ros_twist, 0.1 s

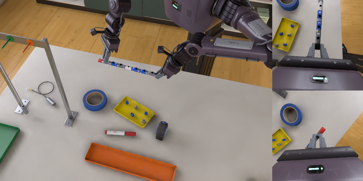R 497 -139 124, 30 -8 -95, -32 -95 -2, 11. L 372 101 109, 23 -46 -86, -89 -46 1, 17. Base. Camera 1029 683 1086, -41 -47 -78, -75 67 0

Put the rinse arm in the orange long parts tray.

right_twist: {linear: {x: 0.000, y: -0.002, z: 0.003}, angular: {x: 0.00, y: 0.01, z: -0.48}}
right_gripper: {position: 0.008}
left_twist: {linear: {x: 0.000, y: 0.000, z: 0.000}, angular: {x: 0.00, y: 0.00, z: 0.00}}
left_gripper: {position: 0.000}
cmd_vel: {linear: {x: 0.000, y: 0.000}, angular: {z: 0.00}}
